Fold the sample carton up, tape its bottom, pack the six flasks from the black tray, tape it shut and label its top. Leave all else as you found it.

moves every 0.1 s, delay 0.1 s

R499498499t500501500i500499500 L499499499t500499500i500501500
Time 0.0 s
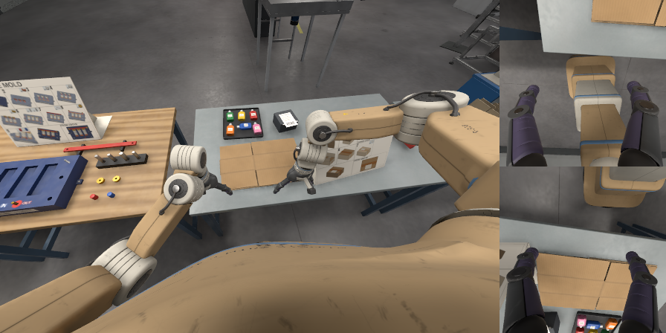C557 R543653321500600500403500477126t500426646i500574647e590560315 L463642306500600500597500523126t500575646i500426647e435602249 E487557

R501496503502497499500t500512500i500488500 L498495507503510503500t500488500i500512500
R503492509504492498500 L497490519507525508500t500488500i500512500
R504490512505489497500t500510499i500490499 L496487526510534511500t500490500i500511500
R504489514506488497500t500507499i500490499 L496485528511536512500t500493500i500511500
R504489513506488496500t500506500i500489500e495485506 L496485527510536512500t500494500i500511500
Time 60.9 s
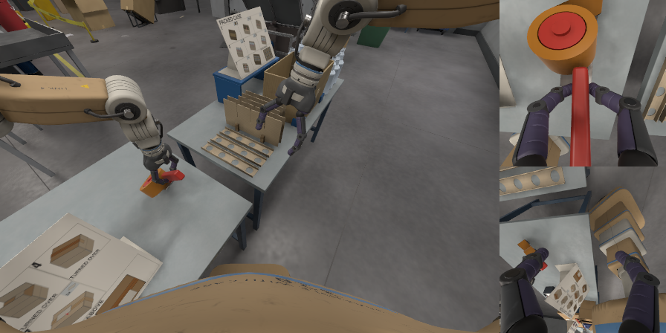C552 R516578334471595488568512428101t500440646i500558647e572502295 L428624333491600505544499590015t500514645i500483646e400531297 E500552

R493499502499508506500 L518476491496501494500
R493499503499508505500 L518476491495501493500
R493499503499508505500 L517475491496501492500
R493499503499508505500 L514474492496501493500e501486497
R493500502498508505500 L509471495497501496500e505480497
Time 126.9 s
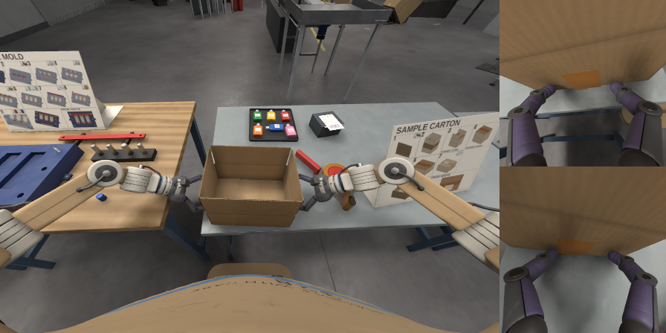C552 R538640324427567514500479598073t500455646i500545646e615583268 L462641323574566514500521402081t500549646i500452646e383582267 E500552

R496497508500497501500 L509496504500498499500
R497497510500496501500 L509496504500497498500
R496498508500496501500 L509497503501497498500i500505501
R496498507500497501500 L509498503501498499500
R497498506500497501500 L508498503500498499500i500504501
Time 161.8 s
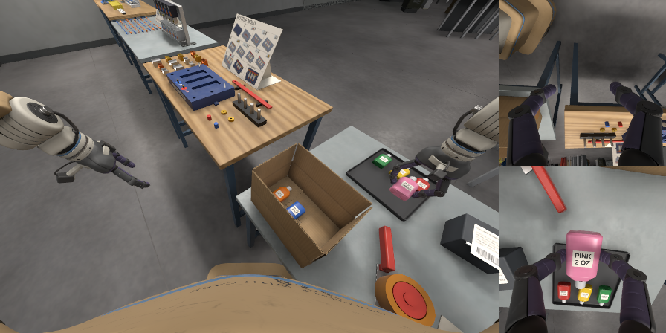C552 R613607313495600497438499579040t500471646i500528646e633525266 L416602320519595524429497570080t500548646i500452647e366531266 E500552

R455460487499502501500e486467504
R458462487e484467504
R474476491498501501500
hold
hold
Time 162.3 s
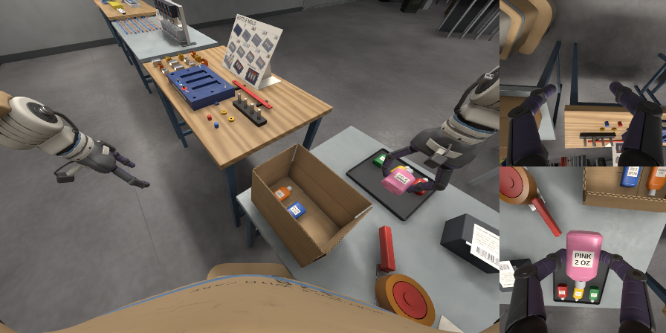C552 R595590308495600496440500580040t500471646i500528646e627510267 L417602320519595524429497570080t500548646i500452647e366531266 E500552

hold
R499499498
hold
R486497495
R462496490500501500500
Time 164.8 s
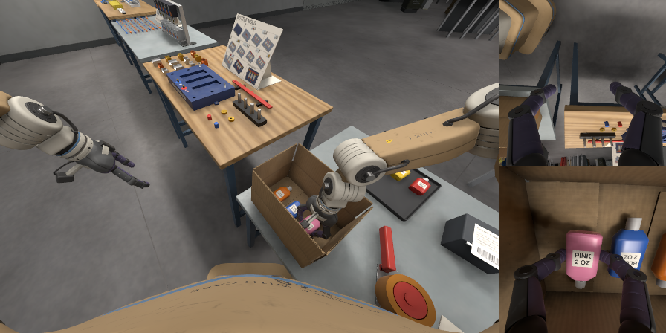C552 R548642296494600496444500583043t500470646i500530646e596539300 L417602320519595524429497570080t500548646i500452647e366531266 E500552

Rt500496500i500504500
hold
Rt500498500
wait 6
R501499499
R502499499
hold
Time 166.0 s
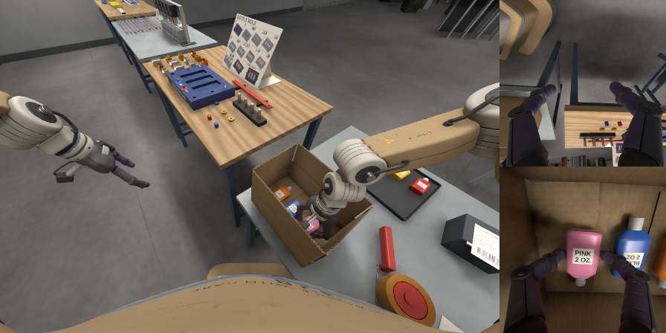C552 R549642296494600496444500583052t500465646i500534646e596539300 L417602320519595524429497570080t500548646i500452647e366531266 E500552

Ri500501500
Rt500499500
hold
R501497499
R501483499
R501466499
R501449499
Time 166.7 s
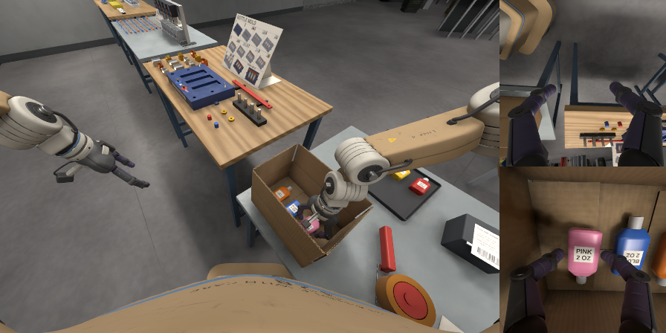C552 R549637296494600496444500583053t500465646i500534646e598534299 L417602320519595524429497570080t500548646i500452647e366531266 E500552

R501437499
R501433499e507449485
R501431500t500498500i500502500e507449480
R504434503500496499500e508455477
R511439510500491499500i500502500e509463475
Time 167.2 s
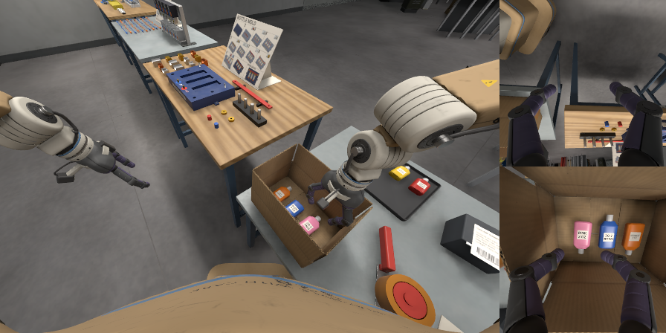C552 R549607296494600497444499583054t500464646i500535646e602514293 L417602320519595524429497570080t500548646i500452647e366531266 E500552

R523460526503479497500
R535479541505467496500
R542494546506462495500
R544501545506460494500
R544506541506459493500e504503499
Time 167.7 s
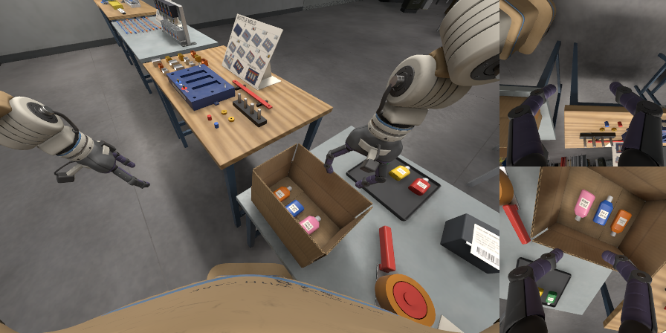C552 R562589312498600502414498551057t500463646i500536646e608504284 L417602320519595524429497570080t500548646i500452647e366531266 E500552

R545510538506459491500e504504500
R544513534506460490500e504506501
R544517531505460489500
R544520527504460487500e508516503
R546522524504460486500e511523504
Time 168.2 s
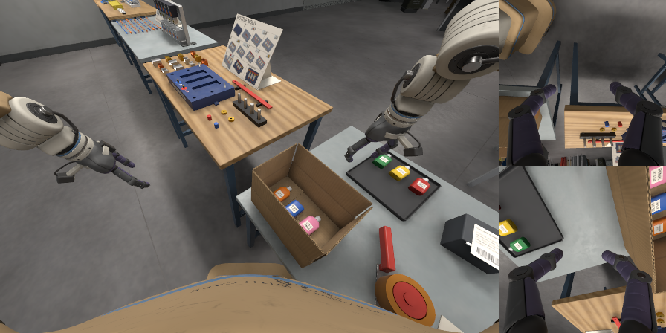C552 R585595332507599513403510480057t500463646i500537646e611507283 L417602320519595524429497570080t500548646i500452647e366531266 E500552

R546524522502461485500e512526503
R547525521501461483500e513530502
R547524520500462482500e512532502
R547522520499463481500e511530500
R547520521498464480500e508529500
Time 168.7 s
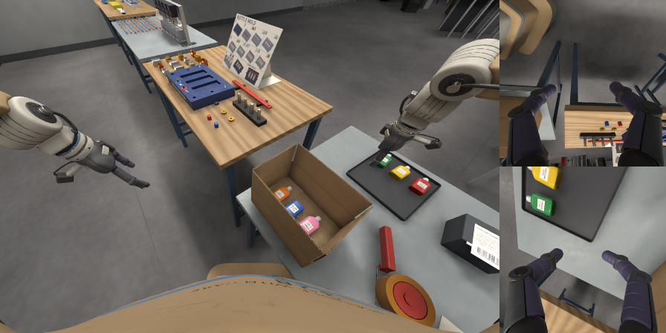C552 R610608345520595524446531422057t500463646i500537646e618521284 L416602320519595524429497570080t500548646i500452647e366531266 E500552

R549519522497465479500e503523502
R551518524496465478500e499522506
R550514526495465477500e497523507
R551513527494465475500e493525509 Le501499502
R547510525494469477500e490525510
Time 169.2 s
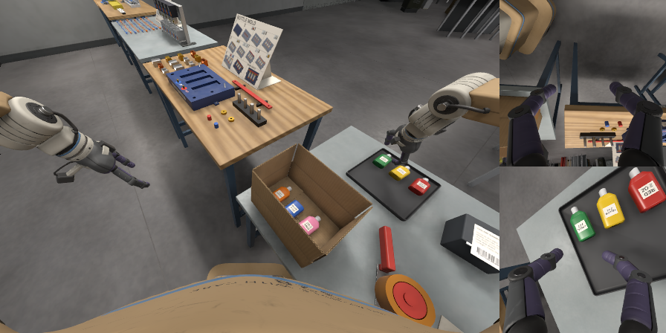C552 R636618359534587535518530406057t500463646i500537646e619533285 L416602320519595524429496570080t500548646i500452647e366531266 E500552

R531505516496481485500e492518506
R511501504499493493500
hold
hold
R500499499501500500500
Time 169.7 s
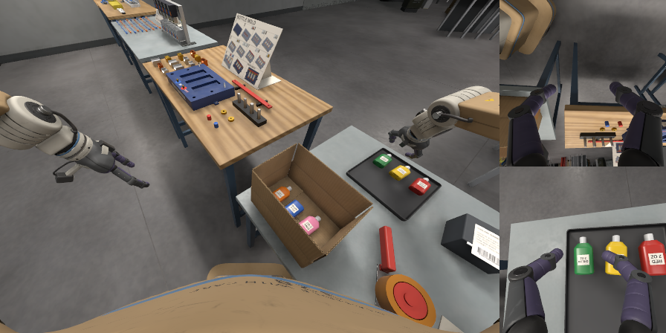C552 R649620366542581541550517415057t500463646i500537646e617539288 L416602320519595524429496570080t500548646i500452647e366531266 E500552

hold
R499508499499498502500t500503500i500496500
R497525501496495507500t500506499i500491499
R496536502495493509500t500503500i500496500
R497535502496494508500t500499500i500502500
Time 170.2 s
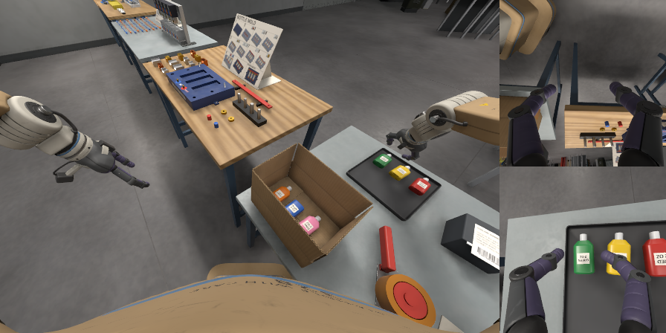C552 R648626367537584540552517416051t500465646i500533646e615543289 L416602320519595524429497570080t500548646i500452647e366531266 E500552

R497531500497496505500
R498523498499498502500
R499515498
R498509497i500502501
R499510497t500505500i500496501
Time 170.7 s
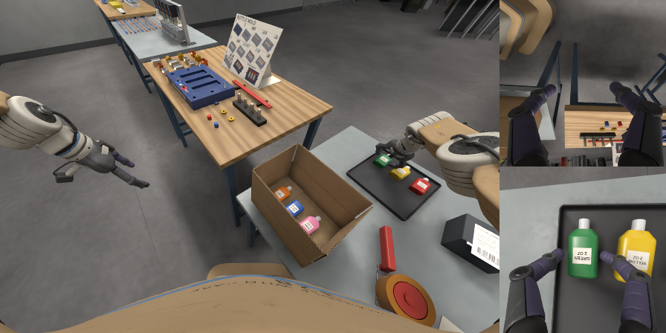C552 R647640368528588537556517419051t500465646i500533646e600561295 L417602320519595524429497570080t500548646i500452647e366531266 E500552

hold
Rt500505500i500496500
Rt500504500i500496500
Rt500502500
Rt500506499i500489498
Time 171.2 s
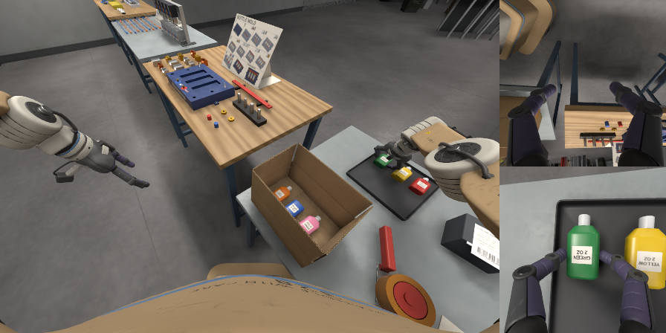C552 R647643368527589537556517419044t500470646i500531646e600563294 L416602320519595524429497570080t500548646i500452647e366531266 E500552

Rt500511497i500481496
Rt500513497i500481495
Rt500514496i500480495
hold
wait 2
R500490496e511484500
